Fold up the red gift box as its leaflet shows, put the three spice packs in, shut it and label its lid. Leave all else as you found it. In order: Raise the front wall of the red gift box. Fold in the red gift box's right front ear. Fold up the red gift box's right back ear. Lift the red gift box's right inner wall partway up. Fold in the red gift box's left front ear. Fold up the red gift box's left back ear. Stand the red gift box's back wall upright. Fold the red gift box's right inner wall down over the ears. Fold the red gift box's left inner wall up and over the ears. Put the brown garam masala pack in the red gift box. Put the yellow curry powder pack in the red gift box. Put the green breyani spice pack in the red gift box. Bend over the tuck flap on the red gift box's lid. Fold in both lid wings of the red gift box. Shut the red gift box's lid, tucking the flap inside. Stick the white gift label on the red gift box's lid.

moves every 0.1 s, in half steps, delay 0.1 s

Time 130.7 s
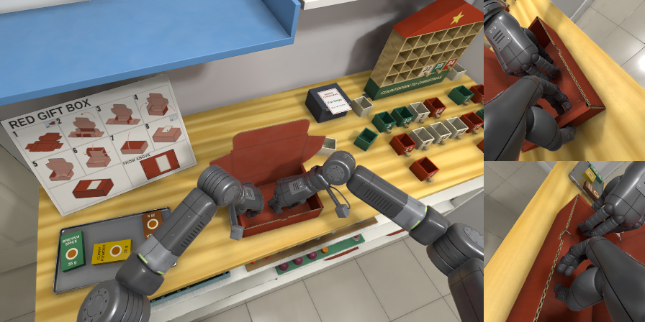C556 R533695344497599511402499479018t515532623i523563624m506567625r490540565l478539558e617652299 L501688335475597506408479469021t515471623i523435625m506435624r490459561l478460555e443649269

Lt502483495i500506498m500506498
L502504502t502483495i499507498m500507498r500499499l500499499
Lt502481494i499508498r500500499
Lt502480494m500508497r500500499
L500506500t502479493i499509497m500509496r500500499l500500499
Lt502478493m500510496
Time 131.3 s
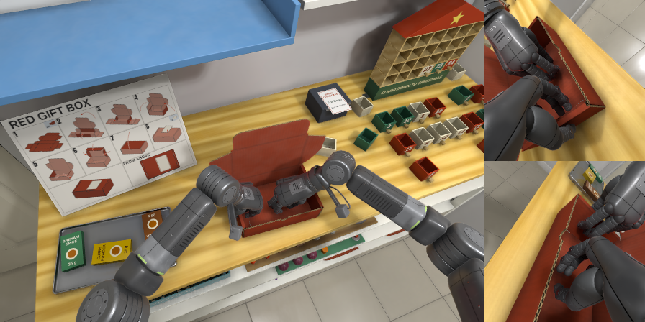C556 R533695344496599511402499479018t515532623i523563624m506567625r490540565l478539558e617652299 L501688335476597507407479469018t515469623i524437625m506436624r490458559l478459554e443649268

Lt502477492i499510497r500499499
L500506500
L498506500500500498500t502475491i498511497m499512496r500499499l501500499
L498506500503500492500
L496506500504500486500t502474490i498512496m499513495r500500499
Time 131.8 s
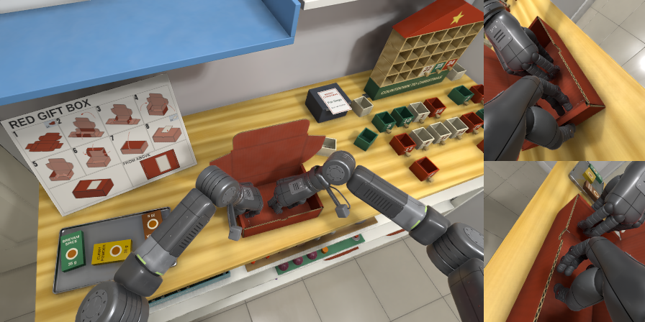C556 R533695344496599511402499479018t515532623i523563624m506567625r490540565l478539558e617652299 L501687335477597507407480468017t515469623i523437625m506436625r490457558l478459553e442650267

L494506499504500482500t503473489i498513495m500513494r500500499l500499499
L494506499504500482500t503473489m500514493
L496506500506502483500t504473489i498514495m500515493r500499499
L498506500506502483500
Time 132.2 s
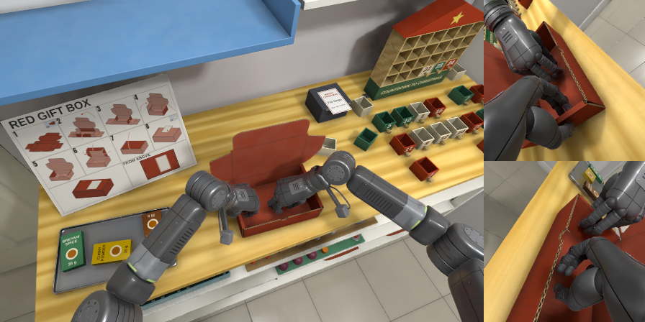C556 R533695344496599511402499479018t515532623i523563624m506567625r490540565l478539558e617652299 L500687335486599510406490468015t514466623i523437625m506436625r490457557l478458552e439652264

L498508500504500482500
L498508500504500480500
L500508502506500481500t503477491i499515494r500500499
L500508502506500481500
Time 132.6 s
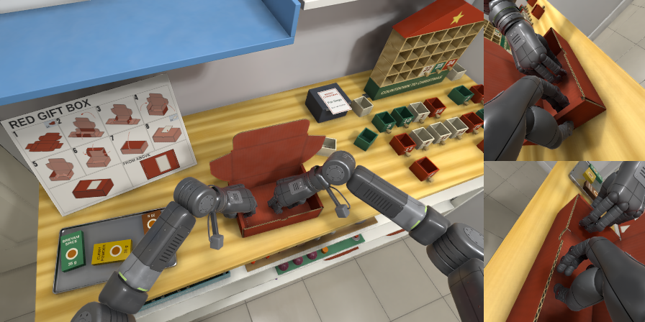C556 R533695344497599511402499479019t515532623i523563624m506567625r490540565l478539558e617652299 L499688335500599515405504468011t514464622i523438625m507438625r490457557l478458551e436656259

L502508502506502481500
L502508502506502481500
L504506502506500481500t504482493i498508497
L504506502504500482500
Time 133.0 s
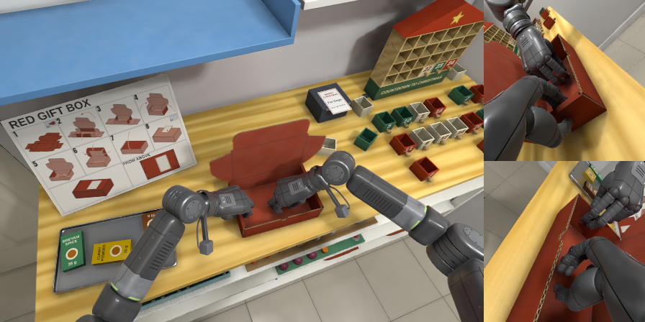C556 R533695344497599511402499479019t515531623i523563623m506567625r490540565l478539558e617652299 L499688334510598519406516469004t514460621i523442623m507441623r490457556l478458551e434659255

L506506503503500488500i498509496
hold
hold
L508508505497500508500t503487495i499508496m498508495
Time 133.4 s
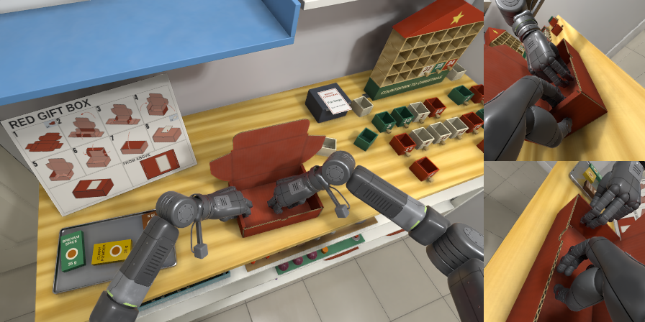C556 R533695344497599511402499479019t515531623i523563623m506567625r490540565l478539558e617652299 L499688334517596521408524469004t514460620i523442623m507441624r490457556l478458551e434661252

L508512503494500515500t503492498i500506498m499506497
L510516503492500519500t503496500i500504499
L510522505492500517500t502499501i500503499m500505497
L508530505492500515500t502500501i499502499m499504498
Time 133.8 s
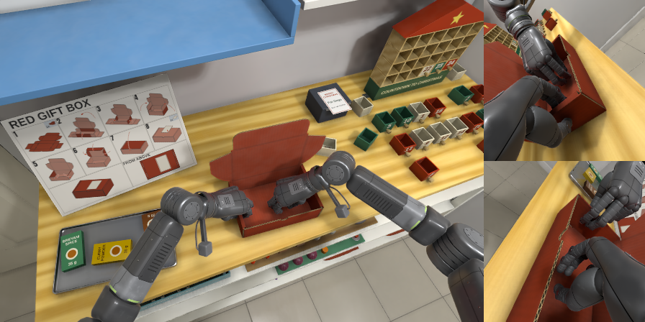C556 R533695344497599511402499479019t514531623i523563623m506567625r490540565l478539558e617652299 L499688334507598518406512468005t514461621i523442623m506441623r490457556l478458551e435658256

L504532502495500511500i500499500m499501500
L502530500497500510500t502493499i500501501m500501501e503496506
L502534500495500510500t501492498i500501501
L502534500
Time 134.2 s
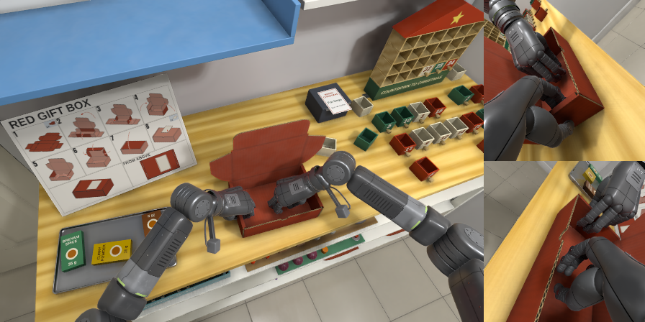C556 R533695344496599511402499479018t514532623i523563624m506567625r490540565l478539558e617652299 L499691335499599516405504468006t515464623i523442624m506442623r490456555l478458551e436656259

Lm500501500
Lt501493498
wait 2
R500502504500500500500
hold
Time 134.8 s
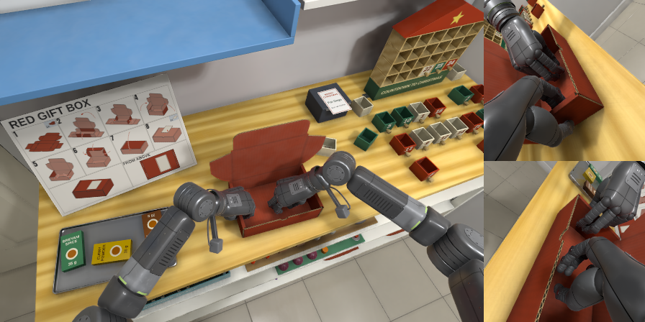C556 R533695344497599511402499479019t514531623i523563624m506567625r490540565l478539558e617652299 L499691335497599516405502468006t515464623i523443624m506442623r490457554l478458551e436656259

hold
R502504504
R500500502
hold
Ri500502501
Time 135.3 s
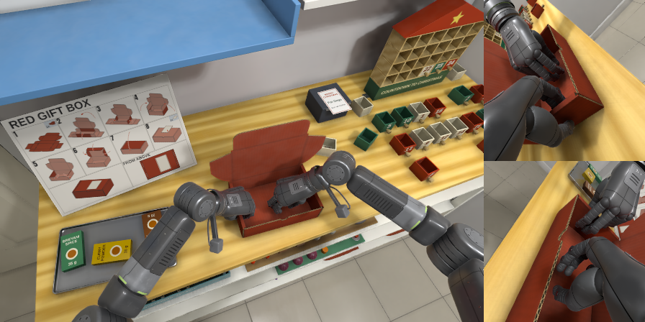C556 R533695344496599511402499479023t515528624i524565625m506567625r490540565l478539558e617652299 L499691335497599516405502468006t515464623i523443624m506442623r490457554l478458551e436656259

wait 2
R500502504t500499500i500502500m500501500l500500501 L500510498t500496499r500500501
Rt500495500i500505500m500504500 L500490498t499500500r500500501
Rt500491500i500509500m500508500r500500501 L500488500t500501500i500499500m500499500r500500499
Rt500491500i500510500m500508500 Lt501502500i500498500m500498500r500500499
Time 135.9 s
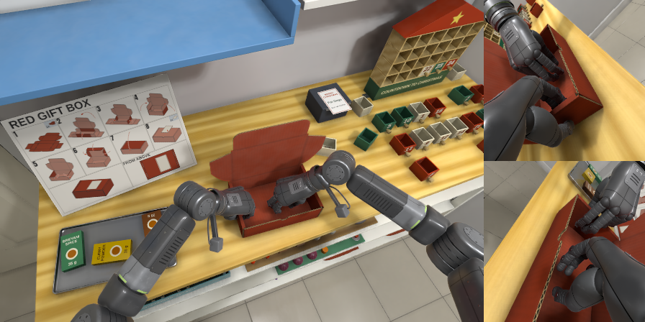C556 R533695345496599511402499479028t514526624i523567625m506570625r490540565l478539559e617652299 L499690335496599514405501468008t515465623i523442624m506442623r490457555l478458551e436655260

Rt501492500i500509501 L500492498t501502500i500497500m500497500
Rt501494500i500507501 L502486496t500502500i500497500m500497500
Ri500506501 L506454499500500500500t500510501i500490501m500491501r500502504l500502502
Rt500500501 L506420503500500502500t500518500i501484501m500485501l500501503
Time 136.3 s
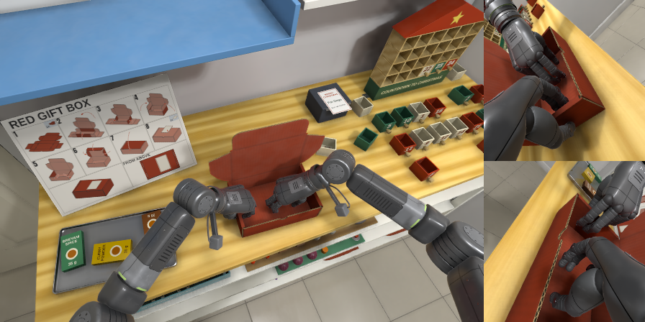C556 R533695345496599511402499479045t515516624i523576625m506576625r490540566l478539559e617652299 L500688335497599514405501468015t515469623i523439624m506438623r490457554l478458551e436654260

R504498496498500496500t500501500i501504500 L480414498t500525500i501481501m500481502r500502507l501502506
R509486495 L445432490500500502500i501484500m500483501
R507452495t500501500 L415458483502500502500t500508500i500490500l500500503
R502416498i500498500 L402476479504500502500r500500502l500500502
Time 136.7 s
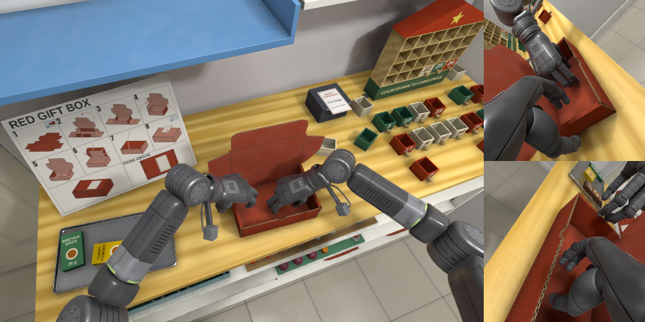C556 R534693344498599510402500479047t515517624i524580625m506576625r490540566l478539559e618650300 L493672334495599514405500468061t515493624i524417625m506417625r491459562l479461557e430647260

R508400499500502500500i500497500 L398488477r500500502
R520402502500506500500i500497500 L396490479502500500500
R547420507502514500500i500498500 L398492479504500500500r499500502l501500501
R573438512504522500500 L400492479504500502500r499500502
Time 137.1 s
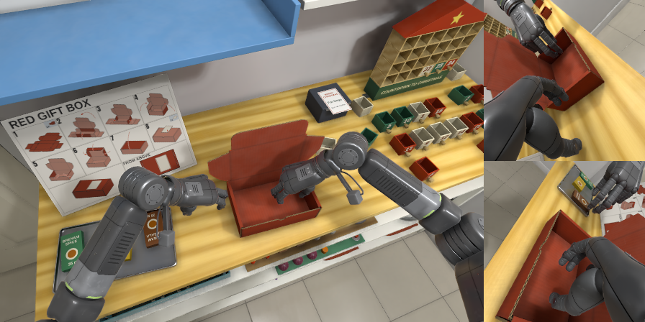C556 R537673345498599511402500482045t515517624i524577625m506576625r490540566l478539559e622642301 L471670330495598517405501468063t515493624i524415625m506414625r491459564l478461559e420645249

R589456516504528500500 L402500479r500500502
R595464516504530500500e572474470 L402512479502500502500e469488454
R595470516504530498500 L406532480
R595468516504530498500 L415540483504500502500
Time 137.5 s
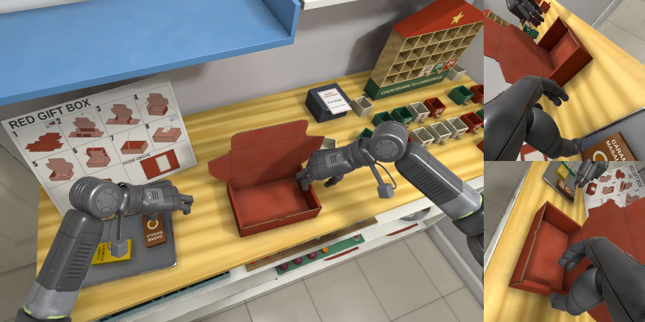C556 R556665348501599514400500502044t515517624i524577625m506576625r490540566l478539559e637637295 L450671326494598519405500468063t515493624i524415625m506414625r490459566l479461559e413644239

R593468518504530500500 L449530490
R587470516504528500500 L482510496
R557480510504518500500 L500500498
R522494502
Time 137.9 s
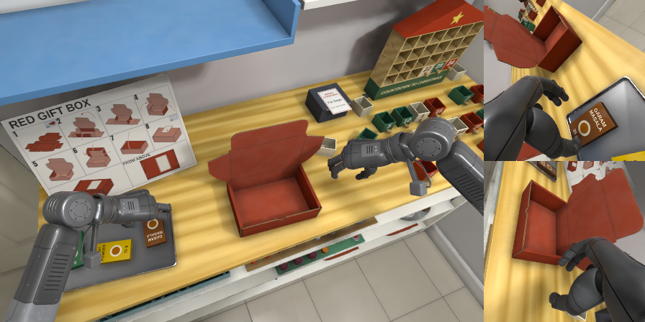C556 R574658352504598517403500522044t515517624i524576625m506576625r490540566l478539559e647633288 L441676325493598520405500468063t515493624i524415625m506414625r490459566l479461559e412644236

R502500498500502498500
hold
hold
hold
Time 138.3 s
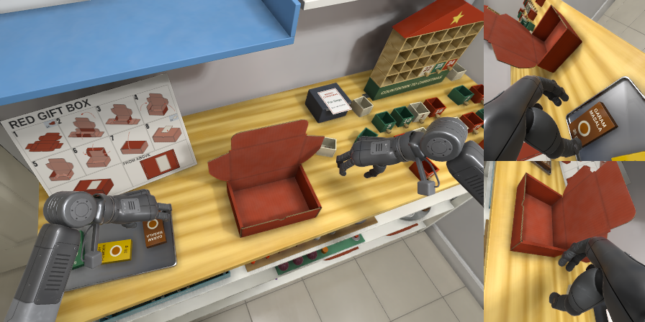C556 R575658353505598517403500524044t515517624i524576625m506576625r490540566l478539559e647633288 L441676325493598520405500468063t515493624i524415625m506414625r490459566l479461559e412644236

hold
hold
L500498496
R502498498 L501498494
hold
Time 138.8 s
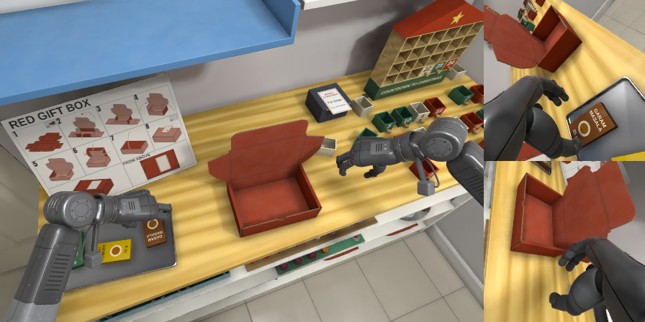C556 R575658353505598517403501524044t515517624i524576625m506576625r490540566l478539559e647633287 L441676324493598520405500468063t515493624i524415625m506414625r490459566l479461559e412644236

hold
hold
L496526498i500499500m500499500
L494552497
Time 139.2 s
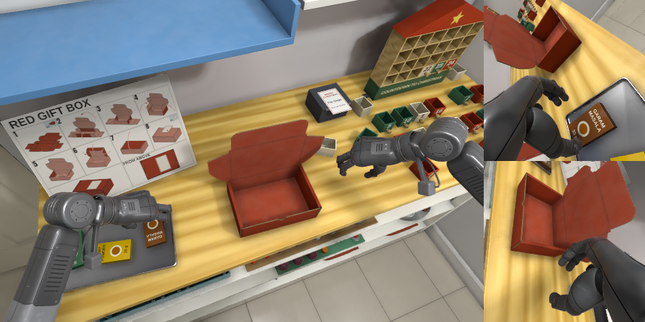C556 R576658352505598517403500524044t515517624i524576625m506576625r490540566l478539559e647633287 L441678324493598520405500468064t515493624i524414625m506414625r490459566l479461559e412645235

L494564495i500499500
L494560497
L496552498
L498540498
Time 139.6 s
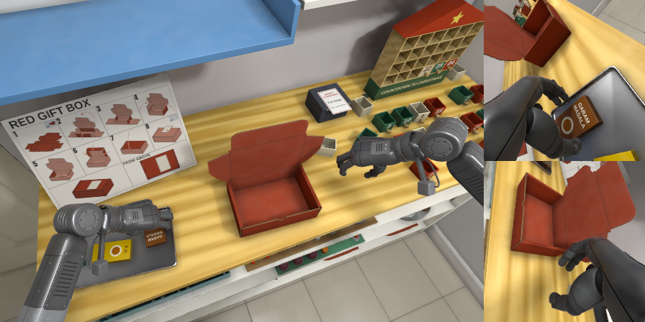C556 R575658352505598517403501524044t515517624i524576625m506576625r490540566l478539559e647633287 L440691324493598520405500468064t515493624i524414625m506414625r490459566l479461559e414650234

L500520498500500500500
hold
L500498498
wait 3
Lt500496500i500503500m500503500
Lt500493500i500505500m500505500
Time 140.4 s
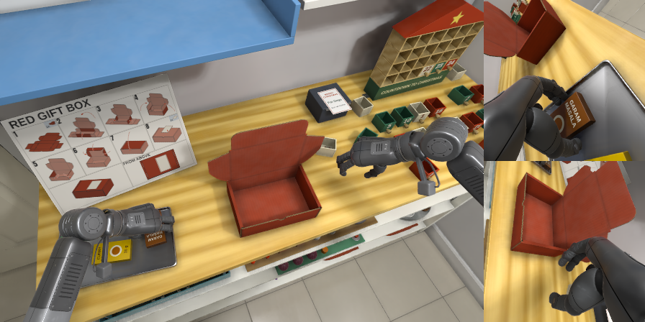C556 R575658352505598517403501524044t515517624i524576625m506576625r490540566l478539559e647633287 L440694324493598520405500468063t515492624i524414625m506414625r490459566l479461559e414651234

Li500505500m500505500
Lt500495500i500505500m500505500
Lt500496500i500505500m500505500
Lt500501500i500505500m500505500
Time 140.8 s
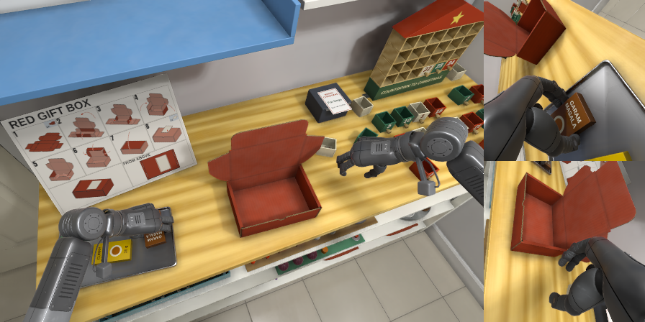C556 R575658352505598517403501524044t515517624i524576625m506576625r490540566l478539559e647633287 L440694324493598520405500468052t515487624i524420625m506420625r490459566l479461559e414651234

Lt500497500i500501500m500501500
Lt501491500i500501500m500501500r500500498l500500498
Lt501489499i500501500m500501499r500500497
Lt501490499i499504500m500504499l501500497
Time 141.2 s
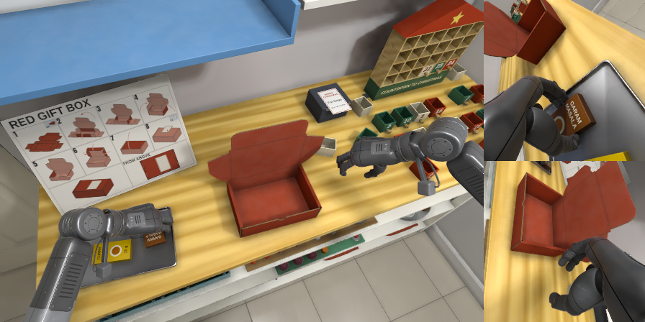C556 R575658352505598517403501524044t515517624i524576625m506576625r490540566l478539559e647633287 L440694324493598520405500468050t515485624i524420625m506420626r490459564l479461558e414651234

Lt500491499i499506499m500506499r500500497
Lt500492499r500500497l501500498
Ll500500498
Lm500504499r500500497l500500498
L500478498
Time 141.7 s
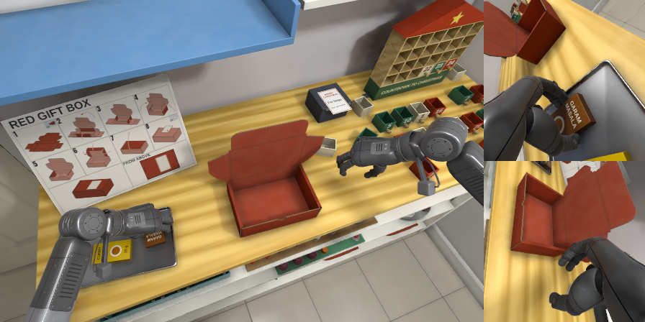C556 R575658352505598517403501524044t515517624i524576625m506576625r490540566l478539559e647633287 L440694324493598520405500468050t515486624i523421625m506421625r491460561l479461555e414651234

L500442498i500504500r499499497l500499498
L502414500
L508406501e490464515
L528414503r500499498l500499498e496468520
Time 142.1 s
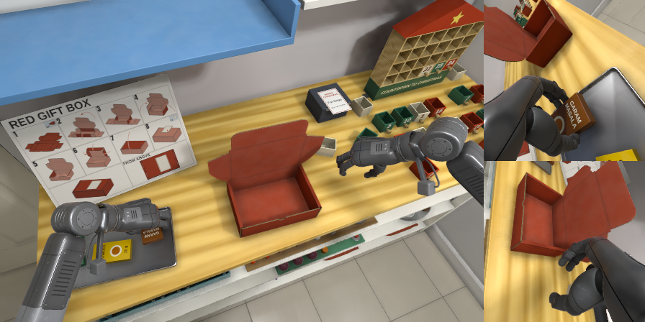C556 R575658353505598517403501524044t515517624i524576625m506576625r490540566l478539559e647633287 L440684324493598520405500468050t515485624i524421625m506421625r490459558l479460553e413647234

L553428508
L581452515500502500500
L597476519r500498499
L605492519500502500500
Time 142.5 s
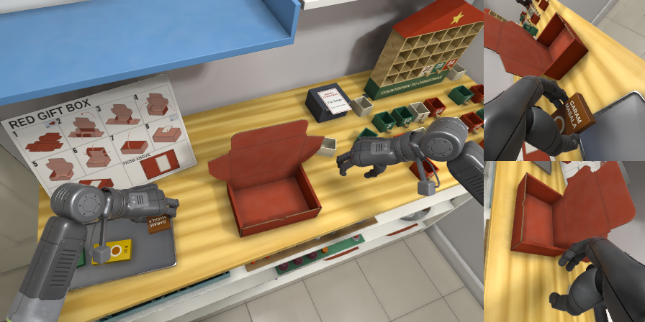C556 R575658352505598517403501524044t515517624i524576625m506576625r490540566l478539559e647633287 L452669326493598520405500468050t515485624i524421625m506421625r490458556l478459551e415643242

L606498520
L608498520500502498500
L606498520
L606498520502502500500
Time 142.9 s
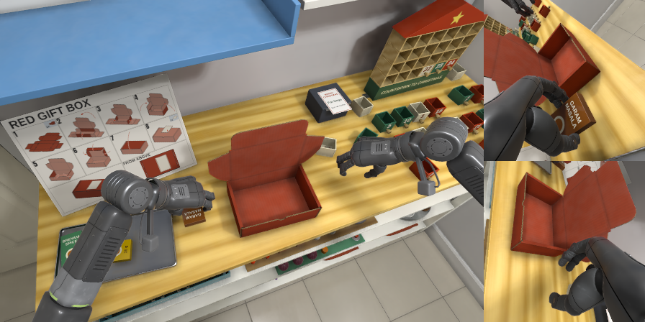C556 R576658353505598517403501524044t515517624i524576625m506576625r490540566l478539559e647633287 L475669331494598519405500470050t515485624i524421625m506421625r490457555l478459551e424646253

L607500518502502500500e548502554
L605498517
L605498519500502498500
L604498521
